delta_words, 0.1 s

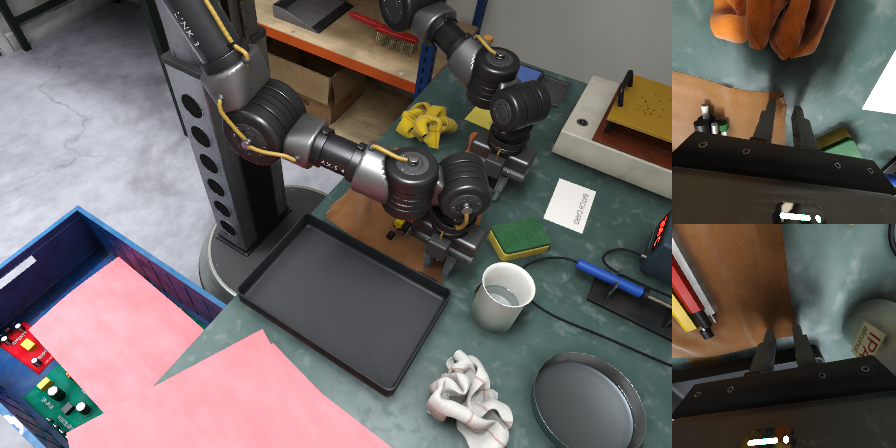R 182 712 458, 0 100 0, 82 0 -57, 25. L 308 712 639, 0 100 0, 82 0 -57, 24. Base. Camera 741, 0 79 61, 100 0 0

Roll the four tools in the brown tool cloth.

R down 7 near 1 tipaway 0 L down 6 tipaway 0 B500500500
